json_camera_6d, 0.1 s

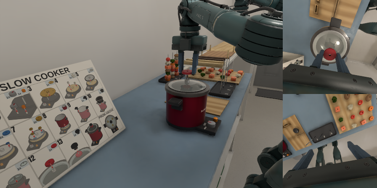R 507 -300 954, 4 92 38, 70 -30 65, 110. L 171 -90 660, 4 93 37, 82 18 -54, 39. Base. Camera 399, -4 -92 -38
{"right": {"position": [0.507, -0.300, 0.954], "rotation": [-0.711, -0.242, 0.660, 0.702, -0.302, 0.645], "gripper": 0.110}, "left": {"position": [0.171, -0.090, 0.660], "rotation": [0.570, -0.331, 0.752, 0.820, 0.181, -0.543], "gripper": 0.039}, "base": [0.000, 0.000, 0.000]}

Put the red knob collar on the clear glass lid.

{"right": {"position": [0.507, -0.300, 0.954], "rotation": [-0.711, -0.242, 0.660, 0.702, -0.302, 0.645], "gripper": 0.110}, "left": {"position": [0.171, -0.082, 0.663], "rotation": [0.570, -0.327, 0.753, 0.821, 0.184, -0.541], "gripper": 0.000}, "base": [0.000, 0.000, 0.000]}
